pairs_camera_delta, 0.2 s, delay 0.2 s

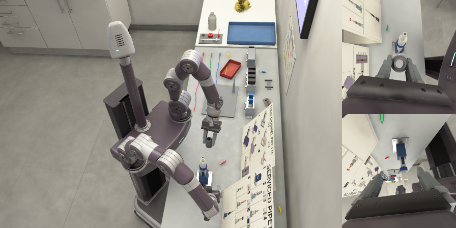R 183 370 1604, 7 -16 98, -99 7 8, 94. L 201 148 1723, -10 92 37, -93 -22 31, 38. Base. Camera 1707, -10 -64 -76

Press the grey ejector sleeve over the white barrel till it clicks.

R: position x=+0 y=+0 z=+0 | L: position x=-35 y=+37 z=-55 rotation rx=+0.4 ry=+9.1 rz=+11.5 grip=-9 | base forward=+0 left=+0 turn_left=+0.0
